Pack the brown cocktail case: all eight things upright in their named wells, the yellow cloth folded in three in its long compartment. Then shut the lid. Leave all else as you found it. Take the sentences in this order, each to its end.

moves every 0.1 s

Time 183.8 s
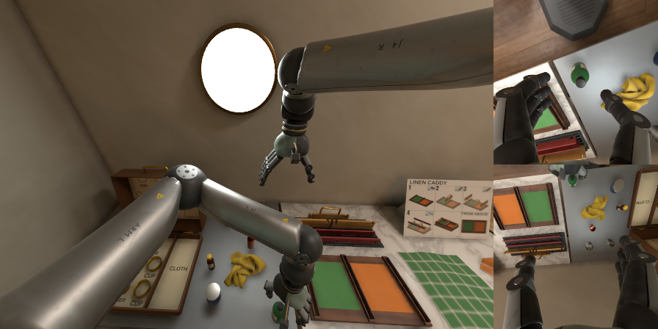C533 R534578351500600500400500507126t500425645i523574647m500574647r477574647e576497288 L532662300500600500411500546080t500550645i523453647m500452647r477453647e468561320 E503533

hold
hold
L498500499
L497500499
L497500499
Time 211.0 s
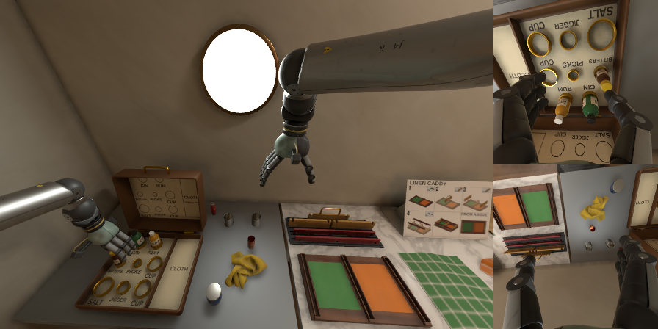C533 R534578351500600500400500507126t500425645i523574647m500574647r477574647e578497289 L378662342511599497404511526092t500556645i523447647m500445646r477447647e367559276 E503533

L556498485500504501500e498497498
L555499484500503501500e501497502
L555499484501503501500e503498505
L555499484501504502500
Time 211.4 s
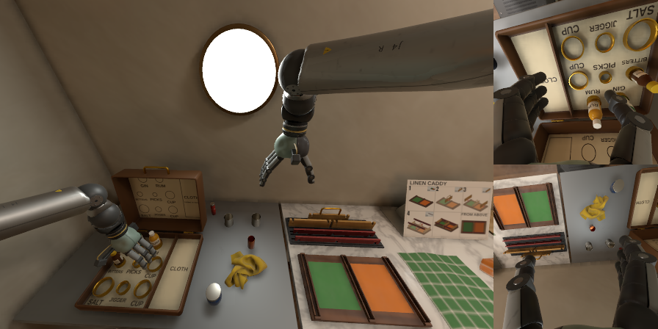C533 R534578351500600499400500507126t500425645i523574647m500574647r477574647e578498288 L401662335508600498405508531092t500556645i523447647m500446647r477447647e367559275 E503533

L555499484500504501500
L554499484500503501500
L555499484500503501500
Re497502502 L554498484501504501500e517499527
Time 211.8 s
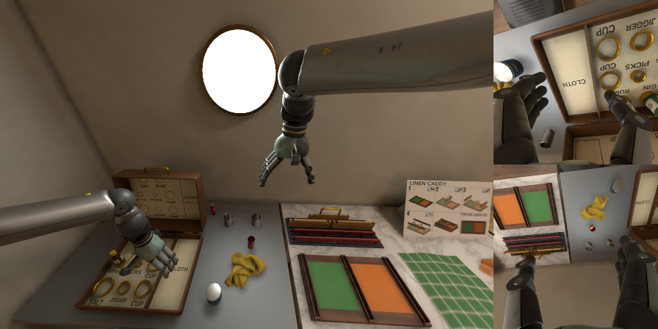C533 R534579351500600499400500507126t500425645i523574647m500574647r477574647e578498289 L424662329505600498407505536092t500556645i523447647m500446647r477447647e371560283 E503533

L554499484501504501500e521498530
L554499484500504501500e525500533
L555499484500503501500e530503536
L554499484501503502500e535504537
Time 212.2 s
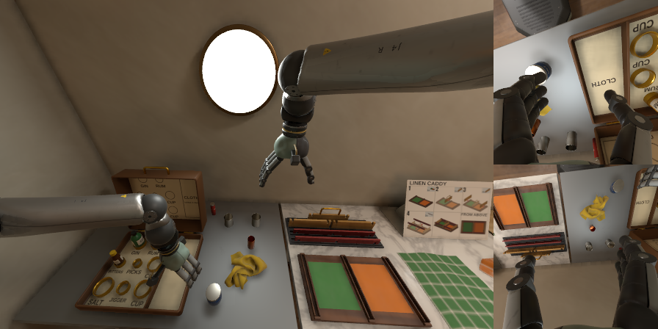C533 R534579351500600500400500507126t500425645i523574647m500574647r477574647e577498289 L447662322503600499409503541092t500556645i523447647m500446647r477447647e381559296 E503533

L553501484501504502500e541503537
L553505484500504501500e545506535
L546512486500503501500e543512529
L535523489e536518521
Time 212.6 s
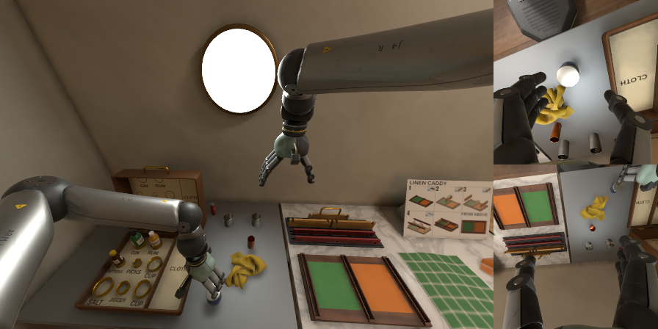C533 R534578351500600500400500507126t500425645i523574647m500574647r477574647e577497288 L465664317500600500411500546092t500556645i523447647m500446647r477447647e399562311 E503533

L521527493501501500500
L509524497
L502515499
hold
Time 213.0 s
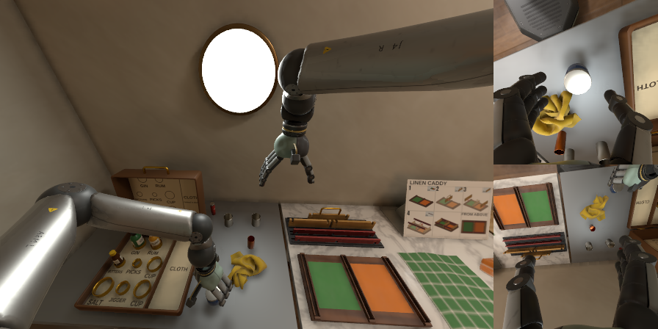C533 R534578351500600500400500507126t500425645i523574647m500574647r477574647e577497288 L471675316500600500411500546092t500556645i523447647m500446647r477447647e406569314 E503533

hold
L500499499
hold
L500504499t500497500i500503500m500504500r500503500
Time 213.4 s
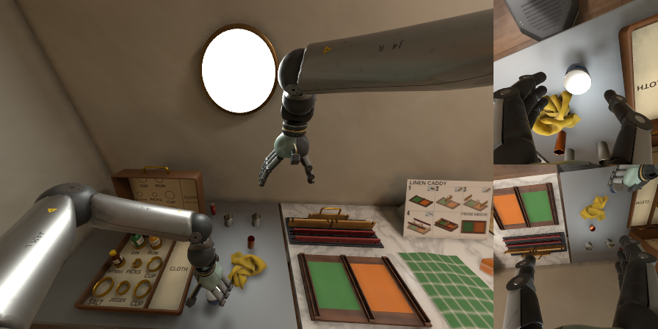C533 R534578351500600500400500507126t500425645i523574647m500574647r477574647e577498288 L471675316500600500411500547092t500556645i523447647m500446646r477447647e406569314 E503533

L500511500t500495500i500505500m500505500r500504500
L500518501i500505500m500505500r500504500
L500521501500501500500i500505500m500505500r500505500
L499520500t500497500i500505500m500505500r500505500
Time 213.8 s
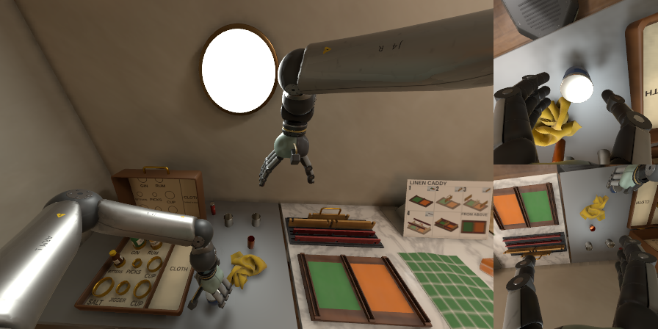C533 R534578351500600500400500507126t500425645i523574647m500574647r477574647e577498288 L471683316500600500412500547081t500552645i523453647m500452646r477452647e407573314 E503533

L500515499500500500500i500505500m500505500r500505500
L500509499t500497500i500505500m500505500r500505500
Lt500496500i500505500m500505500r500505500
Lt500496500i500505500m500505500r500505500
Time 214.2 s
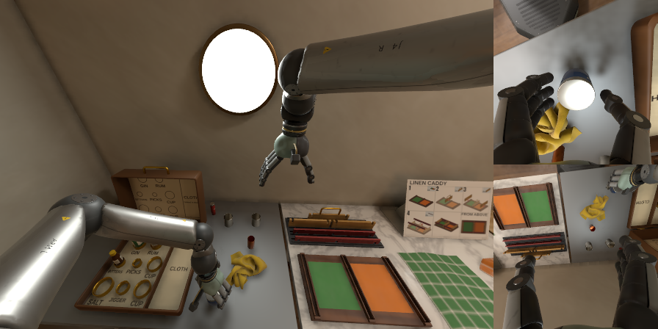C533 R534578351500600500400500507126t500425645i523574647m500574647r477574647e577498288 L471687316500600500412500547073t500548645i523458647m500458646r477458647e408576313 E503533

Lt500496500i500505500m500505500r500505500
Lt500496500i500505500m500505500r500505500
Lt500496500i500505500m500505500r500505500
Lt500495500i500505500m500505500r500505500
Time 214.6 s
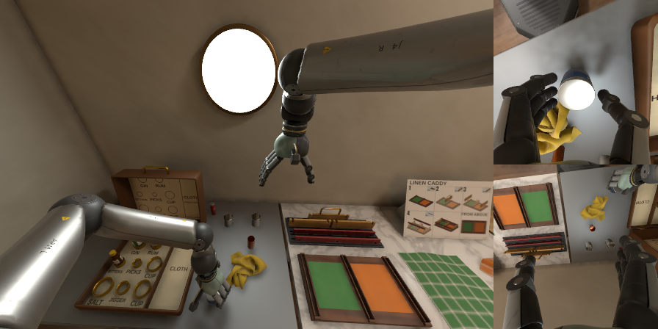C533 R534578351500600500400500507126t500425645i523574647m500574647r477574647e577498288 L471687316500600500412500547063t500544645i523464647m500464646r477463647e408576313 E503533

Lt500495500i500505500m500505500r500505500
Lt500495500i500505500m500505500r500505500
Lt500495500i500505500m500501500r500505500
Lt500495500i500505500m500499500r500505500
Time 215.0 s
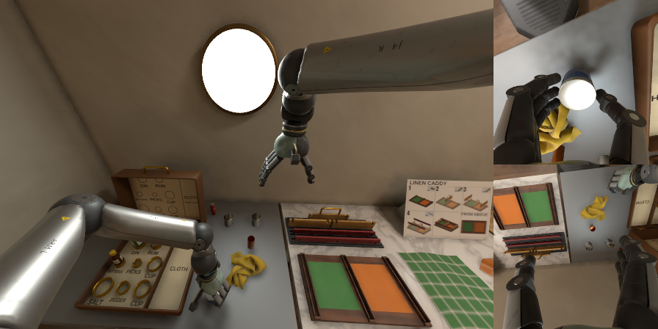C533 R534578351500600500400500507126t500425645i523574647m500574647r477574647e577498288 L471686316500600500412500547055t500539645i523469647m500467647r477469647e408576313 E503533

Lt500495500i500505500r500505500
Lt500501500i500505500r500506500
Li500505500r500506500
Lt500502500i500502500r500506500
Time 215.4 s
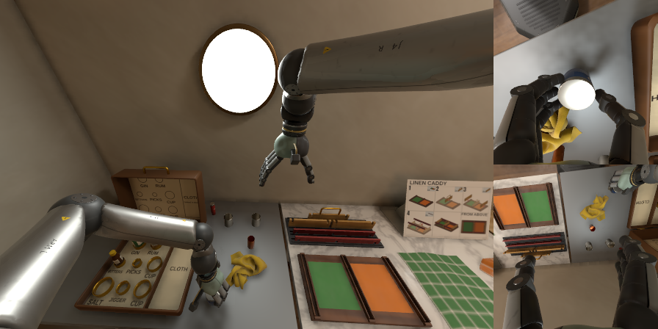C533 R534578351500600500400500507126t500425645i523574647m500574647r477574647e577498288 L471686316500600500412500547056t500539645i523474647m500465647r477475647e408576313 E503533

Li500499500r500506500
Li500499500r500506500
Lt500493499i500504499m500503500r500503499
Lt500479496i500511498m500510499r500508497
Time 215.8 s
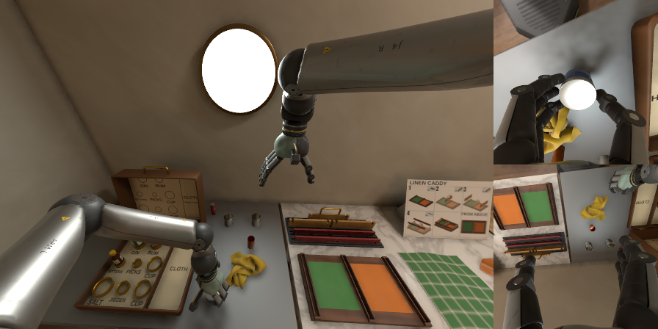C533 R534578351500600500400500507126t500425645i523574647m500574647r477574647e577498288 L471686316500600500412500547054t500539645i523475647m500467647r477478647e408576313 E503533

Lt500468490i500517495m500516496r500514494
Lt500467489i500517494m500516496r500517493
L500493499t500466489i500519494m500518496r500520493
L498481499t500467489e496486501
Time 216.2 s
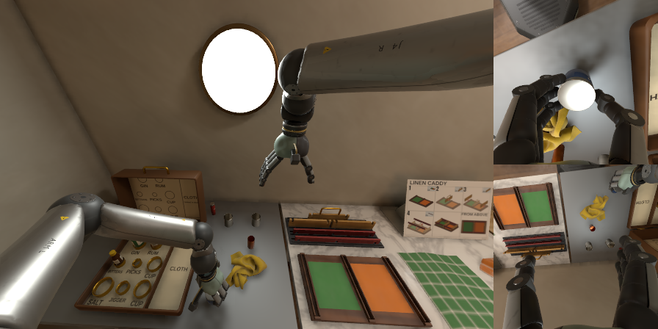C533 R534578351500600500400500507126t500425645i523574647m500574647r477574647e577498288 L471685316500600500412500547049t500535644i523477646m500468646r477478646e407576313 E503533

L490471499500502500500
L476467500500504500500m500518496
L462472501500505500500
L452484501500506500500
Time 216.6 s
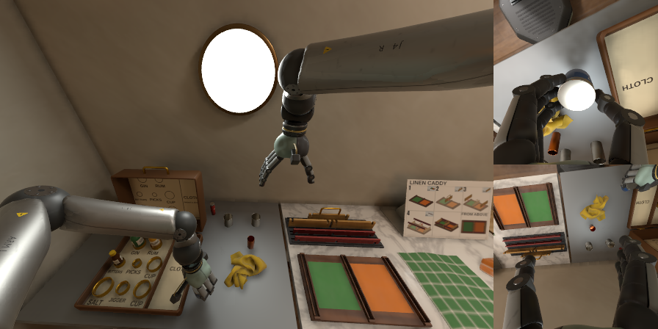C533 R534578351500600500400500507126t500425645i523574647m500574647r477574647e577498288 L458673317500600500415500552049t500535644i523477646m500468646r477479646e396567309 E503533

L449494501500507500500
L448498502500507500500e464491468
L448499503500507501500
L449499502500507501500
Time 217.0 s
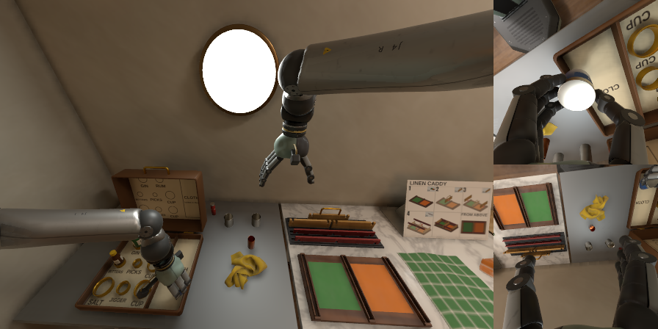C533 R534578351500600500400500507126t500425645i523574647m500574647r477574647e578498289 L436673318500600499421501561049t500535644i523477646m500468646r477479646e380563294 E503533

L449499502500507500500
L448499502500507500500
L448499502500507501500
L449498502501507501500
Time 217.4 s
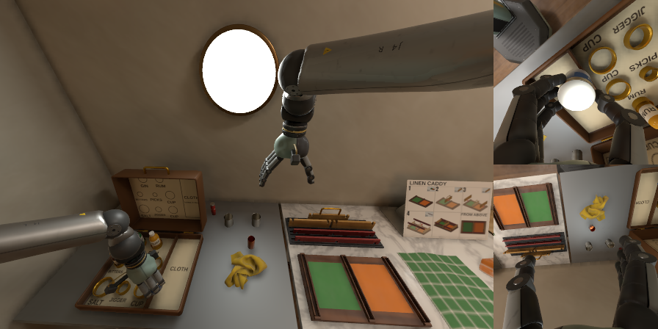C533 R534578351500600500400500507126t500425645i523574647m500574647r477574647e578498289 L413673320500600499428501569049t500535644i523477646m500468646r477479646e368562278 E503533

L449498502501507500500
L448499503500507500500
L448499503500507501500
L449498502500507501500
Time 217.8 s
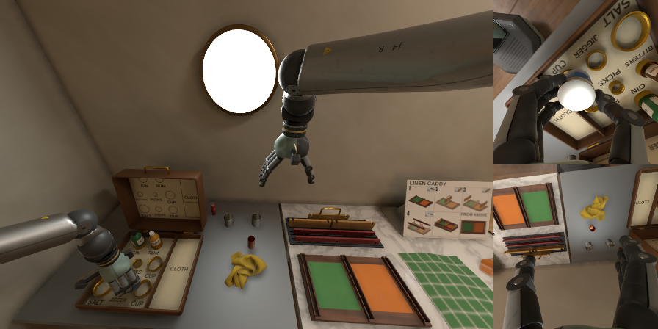C533 R534578351500600500400500507126t500425645i523574647m500574647r477574647e578498289 L391673321501600499435502576049t500535644i523477646m500468646r477479646e363562266 E503533

L448498502500507501500
L449499502500507501500
L451500501500507501500
L458502501501506501500
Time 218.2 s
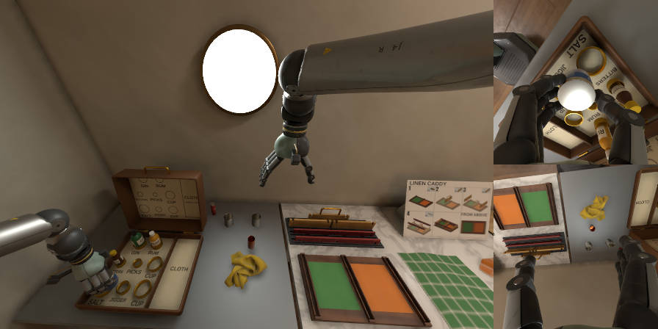C533 R534578351500600500400500507126t500425645i523574647m500574647r477574647e578498289 L369673322501600498444502582049t500535644i523477646m500468646r477479646e361563260 E503533

L468505501501504501500
L480507501500503500500
L490506500
hold
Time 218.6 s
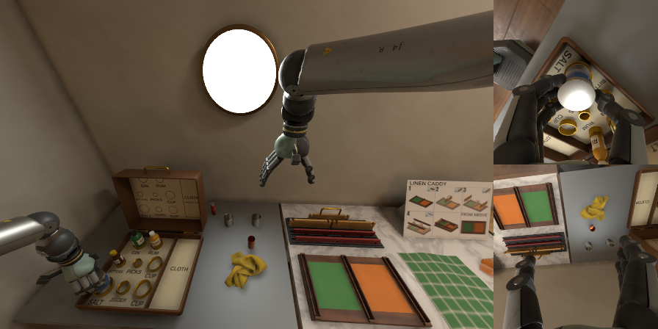C533 R534578351500600500400500507126t500425645i523574647m500574647r477574647e578498289 L361676323501600498447502585049t500535644i523477646m500468646r477479646e361563261 E503533

L501499499501500501500
hold
hold
L500500499
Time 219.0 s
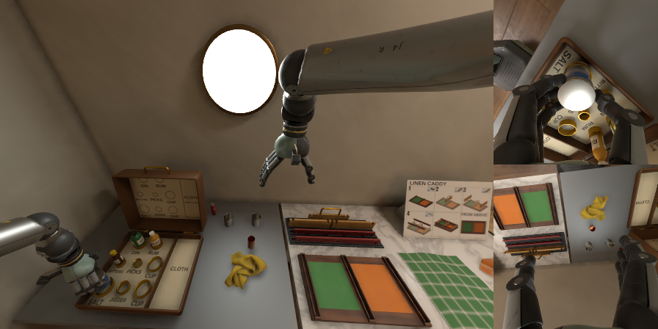C533 R534578351500600500400500507126t500425645i523574647m500574647r477574647e578498289 L361676323500600499447501585049t500535644i523477646m500468646r477479646e361563261 E503533

L499502499
L499503499
L499503498
L499504498500500500500
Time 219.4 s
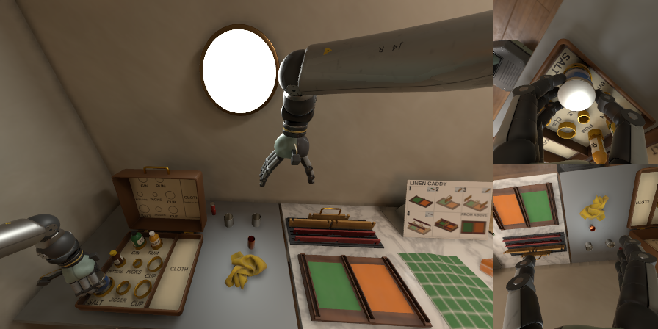C533 R534578351500600500400500507126t500425645i523574647m500574647r477574647e578498289 L360678322501600499447501585049t500535644i523477646m500468646r477479646e361564261 E503533

L500504499
L501504499
L501504499500500500500
L501504499
